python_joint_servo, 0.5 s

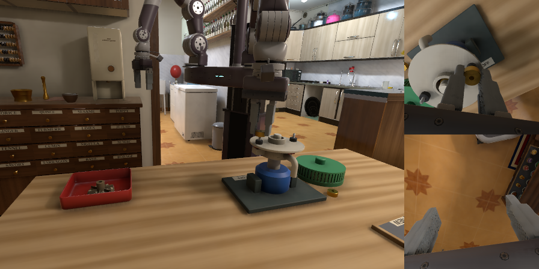R joints 15 5 34 120 0 21 -16, 321 -260 226, 0 0 -100, 0 100 0, 94. L joints 36 35 26 85 0 33 163, 404 439 175, 0 0 -100, 34 -94 0, 23. Torso joints 808. Base. Camera 870 716 305, -67 -69 -27, -72 69 3
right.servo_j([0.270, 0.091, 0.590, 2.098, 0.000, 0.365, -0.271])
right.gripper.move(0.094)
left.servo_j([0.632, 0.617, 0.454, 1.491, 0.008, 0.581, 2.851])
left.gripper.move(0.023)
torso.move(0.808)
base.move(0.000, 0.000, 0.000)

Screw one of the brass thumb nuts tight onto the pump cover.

right.servo_j([0.269, 0.093, 0.589, 2.096, -0.001, 0.366, -0.269])
left.servo_j([0.631, 0.637, 0.460, 1.481, 0.007, 0.564, 2.853])
left.gripper.move(0.000)
